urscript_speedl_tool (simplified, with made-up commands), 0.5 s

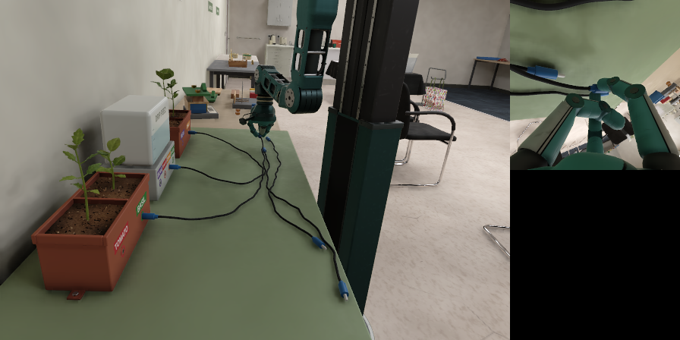R 37 384 1328, -6 85 52, -10 -52 85, 22, tips 0 30 106, 11 6 153, -13 7 154. Base. Camera 434, 2 37 93, 100 -5 0

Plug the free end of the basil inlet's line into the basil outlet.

speedl(in_tool([0.096, -0.074, -0.097, -0.12, 0.34, -0.50]), a=5)
rq_move(244)
set_thumb([0.000, 0.000, 0.000])
set_index([0.000, 0.000, 0.000])
set_middle([0.000, 0.000, 0.000])
set_base([0.000, 0.000, 0.000])
